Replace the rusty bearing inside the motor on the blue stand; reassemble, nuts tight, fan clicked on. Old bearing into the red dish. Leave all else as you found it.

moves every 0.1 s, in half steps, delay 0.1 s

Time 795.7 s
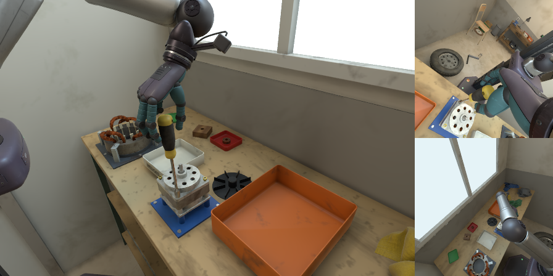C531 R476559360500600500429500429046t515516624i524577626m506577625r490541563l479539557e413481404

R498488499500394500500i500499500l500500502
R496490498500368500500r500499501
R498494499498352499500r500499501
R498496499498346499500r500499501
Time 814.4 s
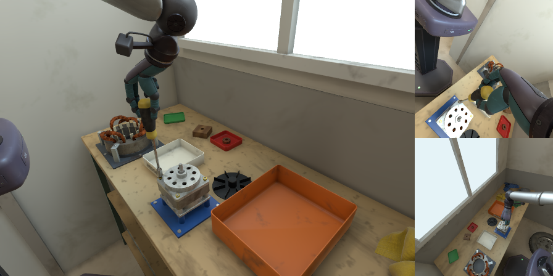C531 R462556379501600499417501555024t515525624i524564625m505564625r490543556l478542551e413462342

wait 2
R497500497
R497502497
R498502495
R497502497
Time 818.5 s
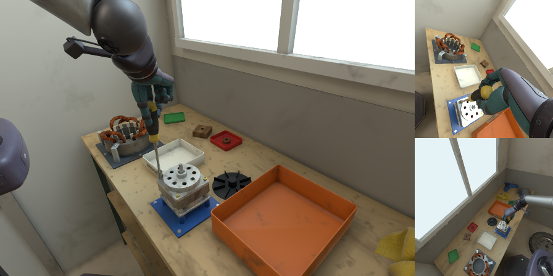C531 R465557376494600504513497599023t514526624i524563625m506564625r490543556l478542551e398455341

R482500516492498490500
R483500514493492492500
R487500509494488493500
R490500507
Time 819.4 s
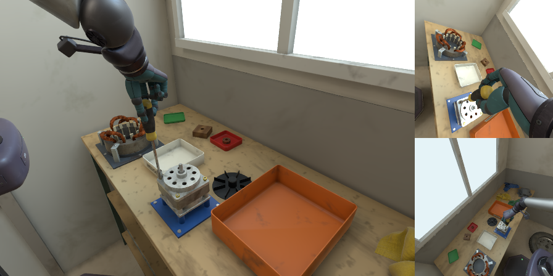C531 R462557378500600499510501599023t515526624i524564625m506564625r490543556l478542551e393453344

R502500495502502501500
R507500485506508505500
R512500479510516507500
R513502475511526509500
R512502479509534509500
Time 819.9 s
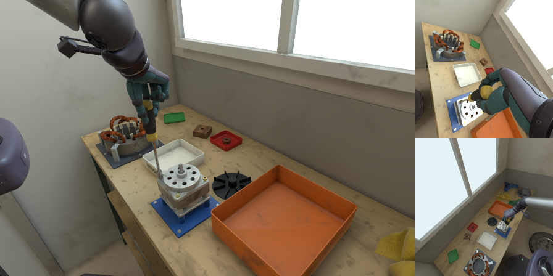C531 R463557377498600502515499599023t515526624i524564625m506564625r490543556l478542551e393453343

R508502486506542507500
R502500495502548505500
R501500498498552504500
R500500500498554504500
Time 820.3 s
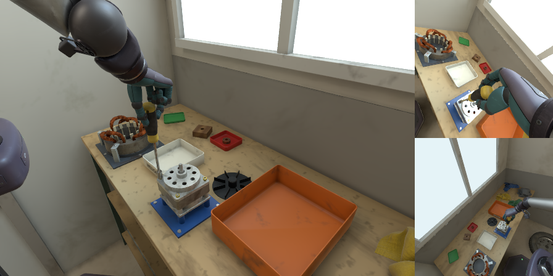C531 R464557375495600506536496593023t515526624i524564625m506564625r490543556l478542551e392453343

R501500498497554503500
R501500498498554504500
R501500498497554503500
R500498500497554503500
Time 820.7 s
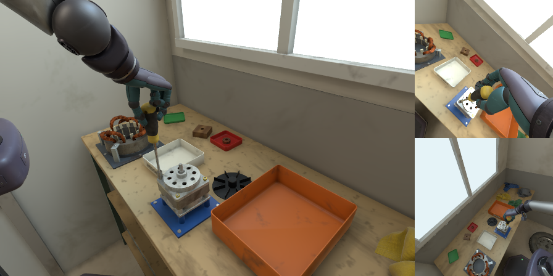C531 R465558375494600506560499580023t515526624i524564625m506564625r490543556l478542551e387451346

R500498500497552503500
R501500498498552504500
R501500498498552504500
R501500498498554504500
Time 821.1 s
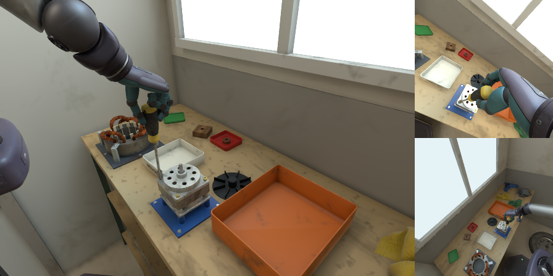C531 R465558375494600506580501560023t515526624i524564625m506564625r490543556l478542551e381450349

R501500498497554503500
R499500502496548500500
R495500506495534498500
R492500514492520494500
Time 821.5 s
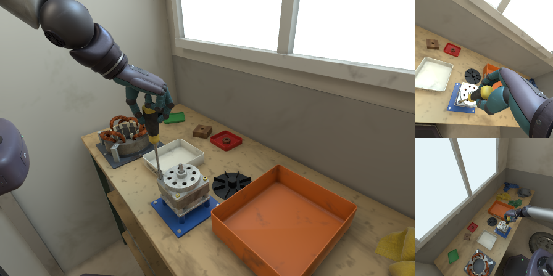C531 R465558375494600506593503537023t515526624i524564625m506564625r490543556l478542551e377449351

R487500518490504493500
R487498518490494493500
R489500515492490494500
R493500510495490498500
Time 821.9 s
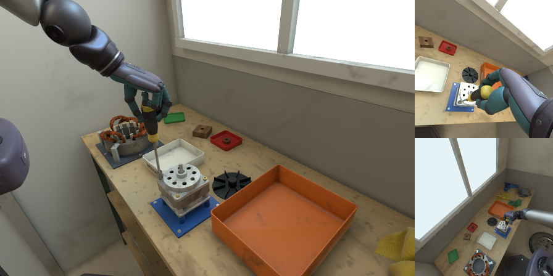C531 R464558377497600502594502533023t515526624i524564625m506564625r490543556l478542551e374449352

hold
R499498502498496499500
hold
R498498499
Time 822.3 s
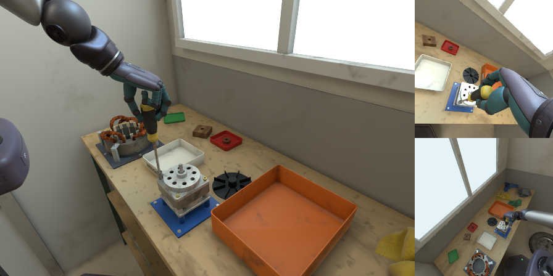C531 R463558378498600499593502537023t515526624i524564625m506564625r490543556l478542551e374449352

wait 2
R499500497t502522493
R497502497500502500500
R497502497500514500500t502521494i498490497m500488495
R497502497500526500500t501520494m500489495
R497500497500536500500i499491497
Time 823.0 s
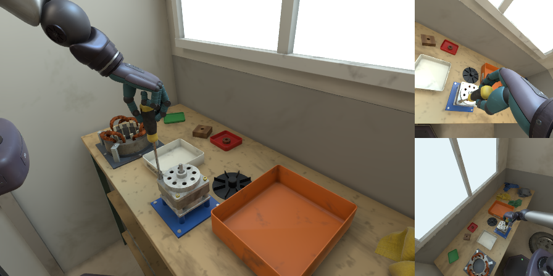C531 R463559378498600499594502534024t515526624i524564625m506564625r490543556l478542551e373449353

R497500497500542500500
R499500497500546500500t501519495i499491498
R499500497500548500500e497500516
R499500497501550498500
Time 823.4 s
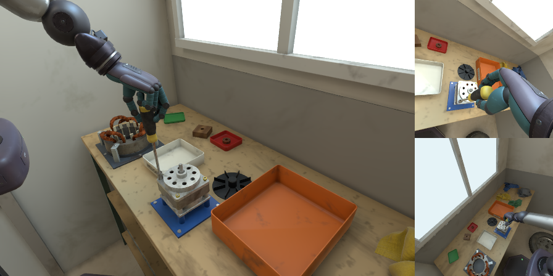C531 R462559378498600500599502514024t515525624i524563625m507564625r490543556l478542551e372449354

R499500497501550498500
R499500497499552497500
R502500496498552499500
R502500496498572499500
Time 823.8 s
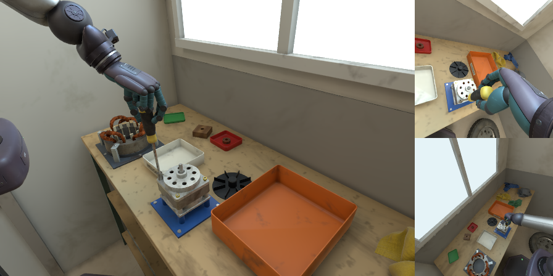C531 R462559378498600500599502489024t515525624i524563626m507564625r490543556l478542551e372449356

R500498496500602500500e535506549
R500498496501628498500
R497498497499646497500
R496498498498654499500t503520495m499490496
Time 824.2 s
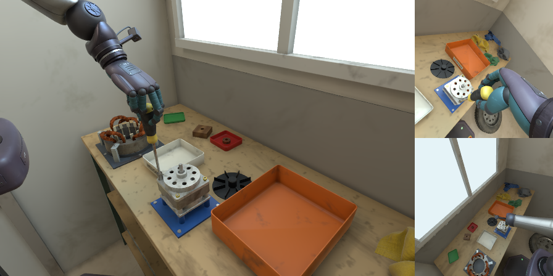C531 R462559377498600501581502442024t515525624i524563626m507564625r490543556l478542551e376449361

R494498499498658499500
R493498501500660500500
R493498501500660500500
R493498501501648503500
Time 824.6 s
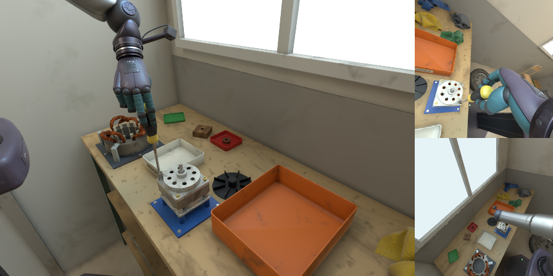C531 R462559377501600501513501401024t515525624i524563626m506564625r490543556l478542551e387454375

R495500502501626503500
R497500503501592503500
hold
R498498499502526501500
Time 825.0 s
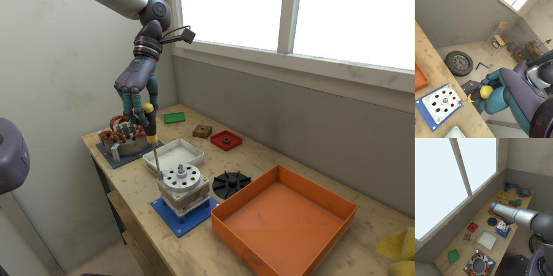C531 R461559377501600501452501412024t515525624i524563626m506564625r490543556l478542551e398460384

hold
hold
hold
hold
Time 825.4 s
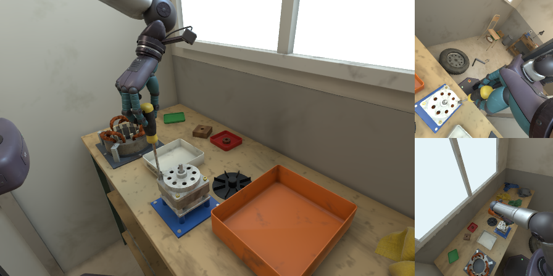C531 R461559377501600501446501416024t515525624i524563626m506564625r490543556l478542551e400461385

hold
hold
R500500496
hold
hold
R499498497
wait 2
Rt501513497i498494498m500493497
Rt500504499i500498499m500498499
Rt500499500i500501500m500501500
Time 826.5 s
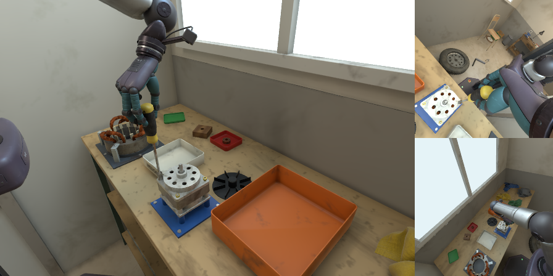C531 R461559377501600501446501416024t515525624i524564626m506564625r490543556l478542551e400461385

R499500497t500497500i500503500m500503500
Rt500495500i500506500m500505500
Rt500490500i500514500m500512500r500499502l500500503
Rt500494500i500510500m500509500r500498506l501498505
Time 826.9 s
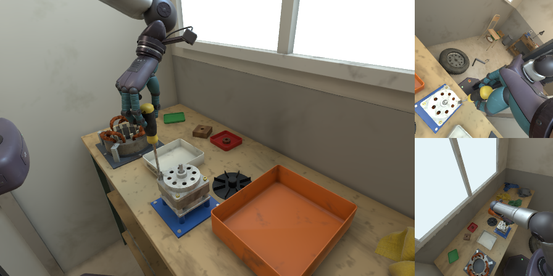C531 R461559377501600501446501416030t515522625i524567626m506567625r490543556l478542551e400461385

Rt500498500r500499504l501497505
Rr500497504l501498504
Rr500498504l500500503
R498498499500494500500l500500503
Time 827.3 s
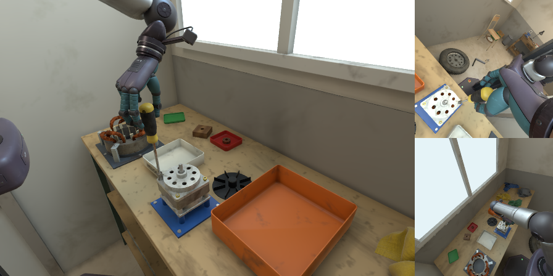C531 R461559377501600501446501416045t515517625i524577626m506576625r490540562l479539557e400461385

R499498497503472499500
R499496497507442499500r500501502
R499494497510404498500e444462450
R501494498512372499500
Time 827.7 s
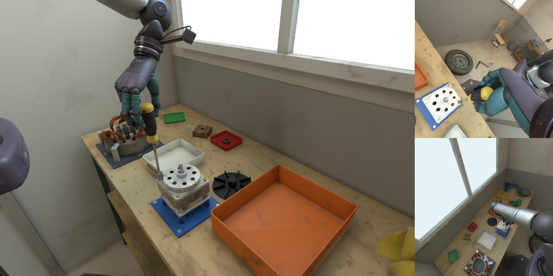C531 R462559377501600503460503408045t515517625i524577626m506576625r490540565l479539559e399460384

R503496499511352501500
R504500500512342503500
R504500502511338505500
R504500502510340507500
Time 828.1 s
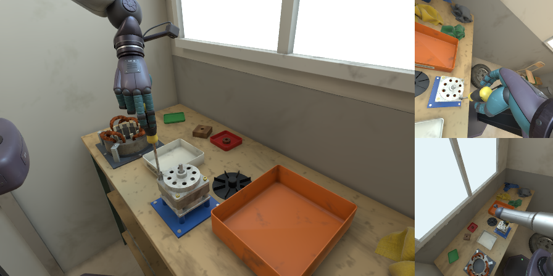C531 R462559377495600509532510406045t515517625i524577626m506576625r490540566l479539559e388453373

R502498501507350508500
R500498500506364507500
R502498501504376506500
R502498501502386505500e485496460
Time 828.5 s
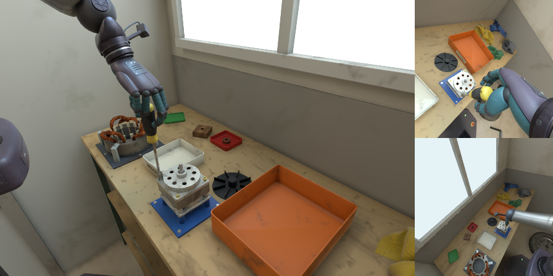C531 R462559378484599505588516455045t515517625i524577626m506576625r490540566l479539559e379450362

R502498501499392506500
R503498499499396506500e510500463
R502498501498394505500
R502498501498392505500e526502461
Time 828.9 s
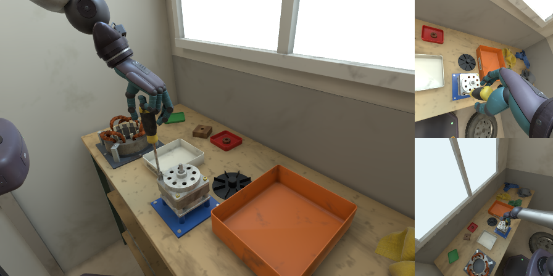C531 R462559378480598495598521508045t515517625i524577626m506576625r490540566l479539559e377449357

R499498502497386507500
R499498502495378506500
R497498503492366507500
R496498505491354505500
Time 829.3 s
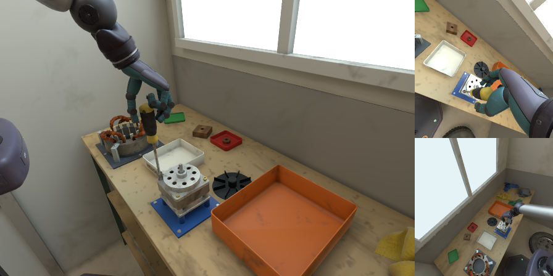C531 R462559378483597481576525560045t515517625i524577626m506576625r490540566l479539559e382450351

R494500504489344504500
R493500501490338502500
R489500499489336499500
R488500497488336497500e553520471
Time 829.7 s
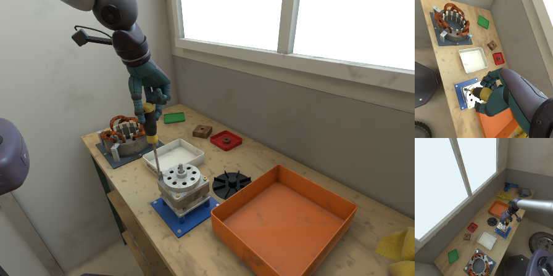C531 R462559378501595468510531594045t515517625i524577626m506576625r490540566l479539559e391452347

R489500495489336495500
R490500493491336491500
R492500490492336490500
R492502488494336489500
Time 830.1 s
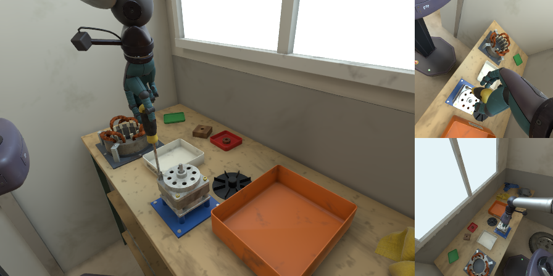C531 R461559378530593477437537568045t515517625i524577626m506576625r490540566l479539559e398455343

R494504489497340488500
R496508489499356488500
R496510489501380487500
R497508492501418492500
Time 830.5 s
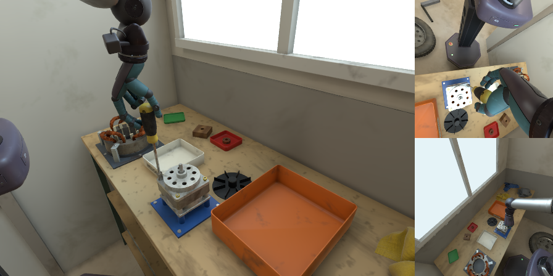C531 R461560377544590506410544502045t515517625i524577626m506576625r490540566l479539559e399455341

hold
hold
hold
hold
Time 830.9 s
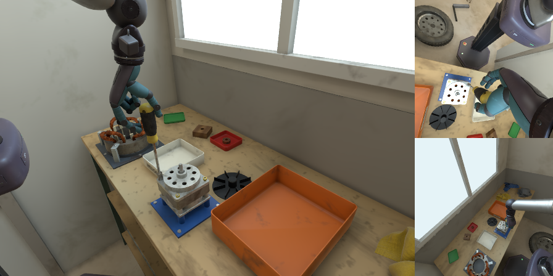C531 R461561377543589518414546478045t515517625i524577626m506576625r490540566l479539559e398455340

hold
R498498499t500505500i500494500m500495500
hold
Rt500505500i500494500m500495500
Rt500505500i500494500m500495500
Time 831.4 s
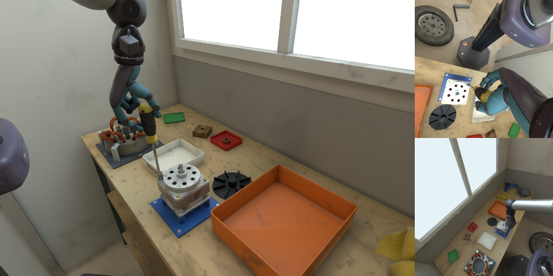C531 R461561377543589518414546478036t515521625i524572626m506572625r490540566l479539559e398455340

Rt499500500i500493500m501500500
Rt500503499i499497499m500499499
R500500500501500498500t501510497i499496498m500496498r500500499l500500499
Rt502516497i499495498m500493498r500500497l501500497
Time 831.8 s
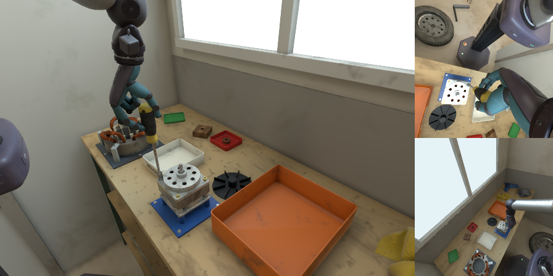C531 R461561377542589518414546478034t515521625i524569626m506572625r490540566l479539559e398455340

R498498499t501514497i499494498m500493498
Ri499494499r500500497
R498498499501502498500m500491498r500500497l501500498
R499498502501522498500i499493499l500500498
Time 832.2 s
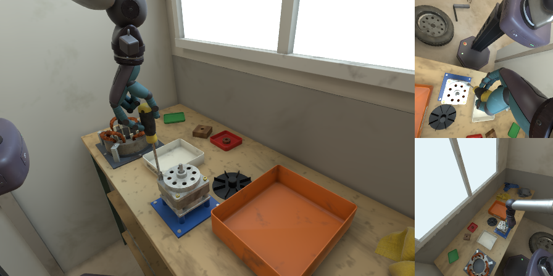C531 R461561377543589519414546478032t516524624i524569625m506572625r490540562l479539556e398455340

R498498504501550498500t500513497r500500497l500500498
R499500506500588500500t500515497i499492498m500490497r500500497l500500498
R500500509498622499500t501517496i499491498m500489497l500501498
R501500512499644497500t501517496r500501498l500501498
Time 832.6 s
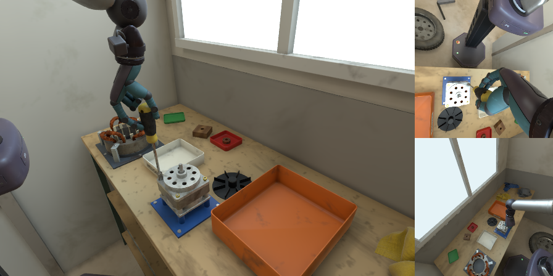C531 R461561377546589507411546501032t515524624i524568625m506572625r491540559l479539554e398455341

R503498512499654497500
R506500511499660497500
R507500508499660497500i498493498r499501499l500501499
R511500505499662497500
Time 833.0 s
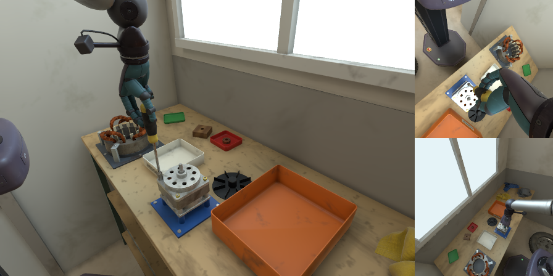C531 R461561378536589471438546564031t516524624i525567625m506572625r491541557l479540552e397454345

R512500503499662497500
R511500501499662497500r500501499l500501499
R512500497498662499500
R511500494496662498500
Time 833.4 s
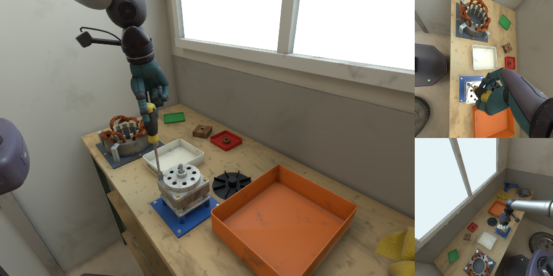C531 R462561379503589454506546589031t516524624i524568625m506572625r490542556l478542551e395453349

R510498492496662498500
R509500489498662499500
R507500485497662501500
R505500485497662501500
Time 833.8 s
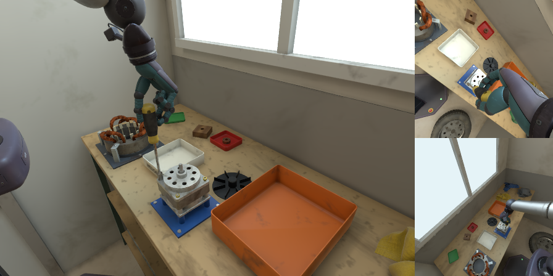C531 R463561378468589467570546555031t516524624i524568625m506572625r490542556l478542551e393452354

R502500486497662501500
R500500485497662501500e497500521
R496500485499662502500
R494500484499662502500
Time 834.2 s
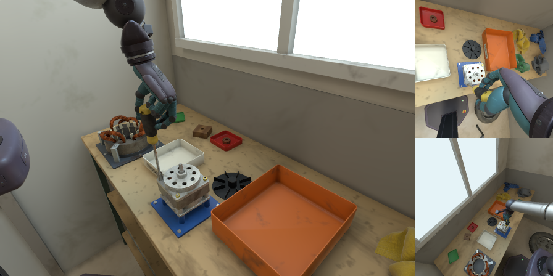C531 R463561378454589501587546485031t516524624i524568625m506572625r490542556l478542551e391452358

R491498485499662502500
R490498489499662502500
R489498491500662500500
R487500494500662500500
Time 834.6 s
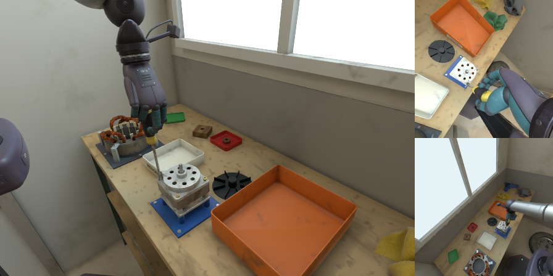C531 R462560377470588535547546425031t516524624i524568625m506572625r490542556l478542551e391452361

R485500495502662501500
R486500498502662501500
R485500500502662501500
R488500503502662501500
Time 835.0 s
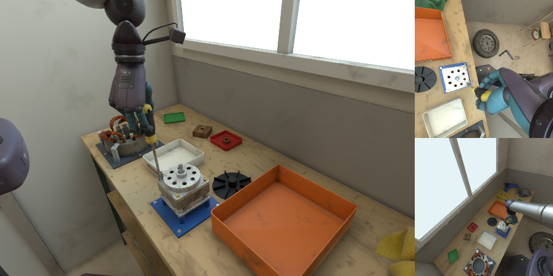C531 R462561377506589546475546415031t516524624i524568625m506572625r490542556l478542551e390452363

R489500506502658501500
R490500507503642499500
R492498507501618498500m499488496r500501500
R496498505501582498500
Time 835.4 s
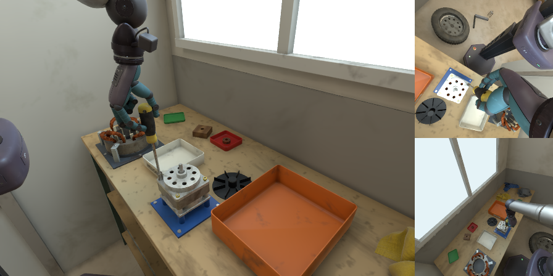C531 R461561377537589528422546458031t516524624i524568625m506572625r490542556l478542551e391453366

hold
hold
hold
hold
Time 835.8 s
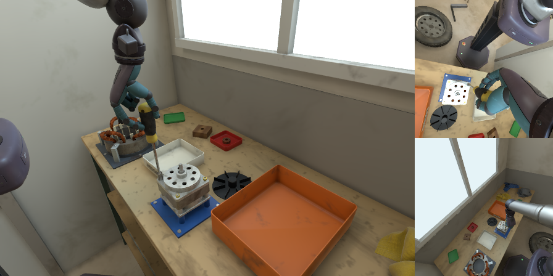C531 R461561377543589517413546481031t516524624i524568625m505572625r490543556l478542551e390453367

hold
Rt500513497i499494499m500490497
Rt500505499i500498499m500496499
Rt500499500i500501500m500501500
Rt500497500i500503500m500503500
Rt500495500i500505500m500505500
Rt500494500i500508500m500506500r500498503l500499501
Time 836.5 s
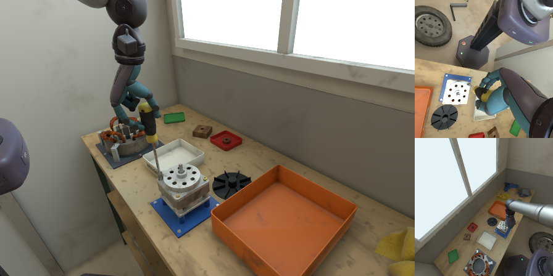C531 R461560377544588517413546481034t515522624i524569625m505573625r490543556l478542551e390453367

Rt500496500i500506500m501502500r500498506l501498505
Ri500503500m501499500r500500505l500498504
R497500497500498500500r500499503l501498506
R498498495500478500500r500500502
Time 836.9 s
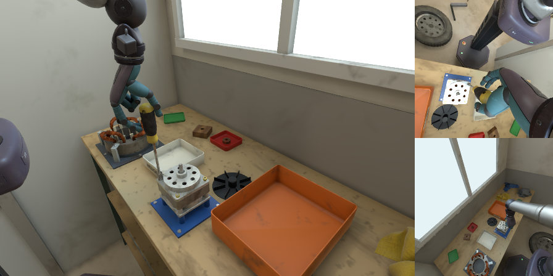C531 R461560377544588517414547481045t515517624i524577625m506577625r490541561l478540554e390453367

R501494494500450500500r500500502l501499504
R503492493500412500500r500500502
R506490492500378500500r500500502
R509492491500356500500r500500502
